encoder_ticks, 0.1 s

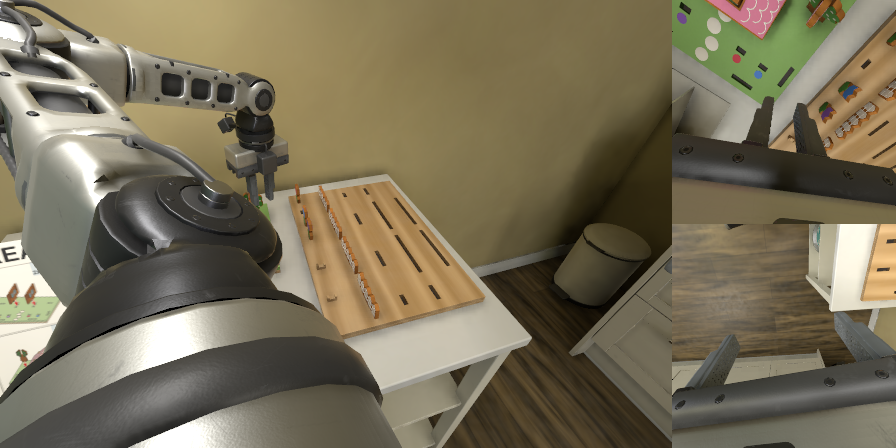R joints 115 5 -89 81 114 -97 77, 401 46 348, 0 0 -100, 0 100 0, 110. L joints 58 120 -80 97 100 -73 -98, 170 629 162, -6 4 -100, 97 26 -5, 24. Torso joints 405. Base. Head 64 39. Camera 77 77 519, 34 70 -63, 90 -44 0
3356,2105,1033,2966,3347,948,2927,110,2707,3411,1141,3148,3186,1219,932,24,405,0,0,2048,2777,2491

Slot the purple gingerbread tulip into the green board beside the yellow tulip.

3356,2105,1033,2965,3347,948,2927,110,2715,3378,1153,3130,3189,1217,843,24,405,0,0,2048,2777,2491
